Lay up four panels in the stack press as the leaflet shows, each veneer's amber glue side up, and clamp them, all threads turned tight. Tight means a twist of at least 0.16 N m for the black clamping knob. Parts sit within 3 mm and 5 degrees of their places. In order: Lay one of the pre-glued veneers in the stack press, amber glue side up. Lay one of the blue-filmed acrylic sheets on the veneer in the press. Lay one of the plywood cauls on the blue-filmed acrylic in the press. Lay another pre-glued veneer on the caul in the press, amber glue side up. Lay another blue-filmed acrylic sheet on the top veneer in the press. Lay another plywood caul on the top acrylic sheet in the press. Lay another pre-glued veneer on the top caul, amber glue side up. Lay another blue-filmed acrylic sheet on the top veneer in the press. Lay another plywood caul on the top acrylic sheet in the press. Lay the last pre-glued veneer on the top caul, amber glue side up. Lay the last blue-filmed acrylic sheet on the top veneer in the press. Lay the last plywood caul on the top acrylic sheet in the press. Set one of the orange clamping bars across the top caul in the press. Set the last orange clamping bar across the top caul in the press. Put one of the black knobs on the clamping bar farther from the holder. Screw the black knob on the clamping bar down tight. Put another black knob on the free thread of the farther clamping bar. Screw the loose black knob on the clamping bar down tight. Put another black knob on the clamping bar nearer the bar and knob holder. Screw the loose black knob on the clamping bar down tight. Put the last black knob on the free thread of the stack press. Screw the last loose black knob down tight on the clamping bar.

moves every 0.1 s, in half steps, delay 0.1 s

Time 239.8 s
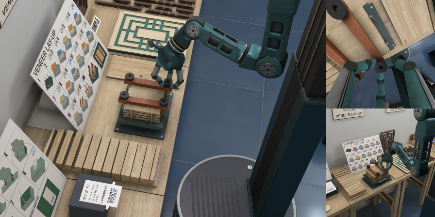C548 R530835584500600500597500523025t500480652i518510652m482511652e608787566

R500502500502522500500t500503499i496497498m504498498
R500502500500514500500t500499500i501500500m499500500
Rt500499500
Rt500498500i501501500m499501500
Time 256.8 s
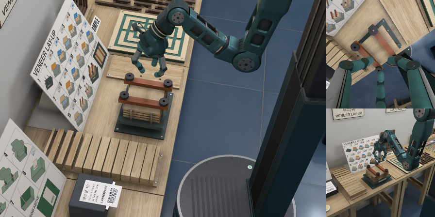C548 R514815578501600501598499522041t500471652i525514653m475514652e589788571

R510512476502452494500
R515516468504436494500
R519520464502428494500
R521522462500424496500
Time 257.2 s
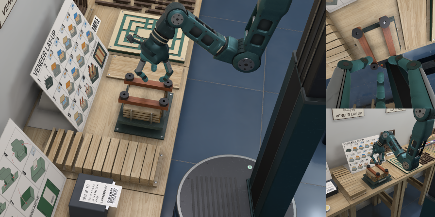C548 R517818573503600505582494557044t500469652i526515653m474515652e588788571

R523522464498422498500
R525524466496422500500
R525526470494424502500
R524528476492432502500
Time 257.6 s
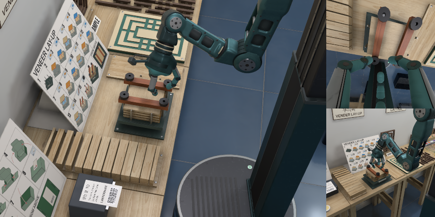C548 R522823565502600505539495592044t500469652i526515653m474515652e589788571

R520526482492442502500
R514520488494460500500
R508514494496474500500
R504508498
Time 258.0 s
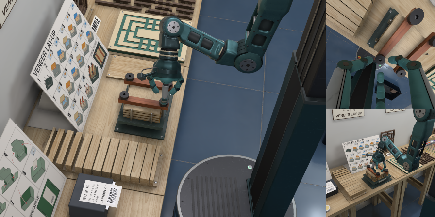C548 R526828562500600501502499600044t500469652i526515653m474515652e590788571

hold
hold
R500500500500500500500
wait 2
R500504500
